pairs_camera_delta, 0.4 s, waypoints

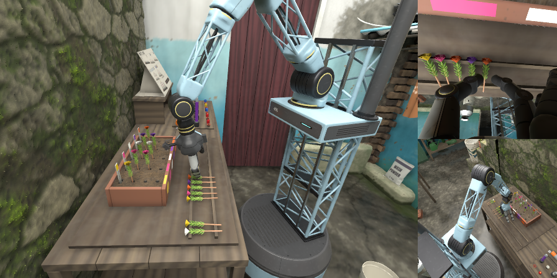R -49 125 853, 17 86 47, -9 -47 88, 16, tips 0 -21 176, 30 125 157, 0 19 178, -30 122 159. Camera 553, 4 -89 -44

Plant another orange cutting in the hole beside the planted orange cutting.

position x=-1 y=+18 z=+12 rotation rx=+0.0 ry=-5.2 rz=-2.7 grip=-1 thumb thumb_x=+0 thumb_y=+1 thumb_z=+0 index index_x=+0 index_y=+0 index_z=+0 middle middle_x=+0 middle_y=+0 middle_z=+0 ring ring_x=+0 ring_y=+2 ring_z=-3
